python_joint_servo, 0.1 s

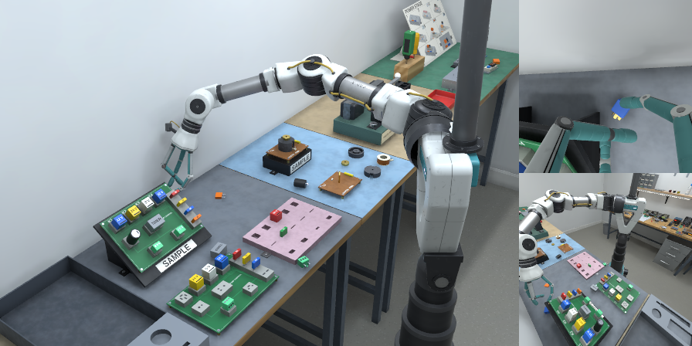R joints 102 44 -122 54 -57 51 -29, 788 -333 102, 38 20 -90, -80 -42 -43, 51, tips 0 37 173, 25 15 199, -25 14 199. Torso joints 326. Base. Camera 306 1233 1118, 10 -85 -52, -99 -11 -2
arm.servo_j([1.782, 0.770, -2.122, 0.937, -0.995, 0.891, -0.502])
arm.gripper.move(0.051)
arm.move_thumb(0.000, 0.037, 0.173)
arm.move_index(0.025, 0.015, 0.199)
arm.move_middle(-0.025, 0.014, 0.199)
torso.move(0.326)
base.move(0.000, 0.000, 0.000)

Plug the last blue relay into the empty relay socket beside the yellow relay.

arm.servo_j([1.711, 0.766, -2.110, 0.919, -0.995, 0.814, -0.500])
arm.move_thumb(0.000, 0.038, 0.173)
arm.move_index(0.026, 0.014, 0.199)
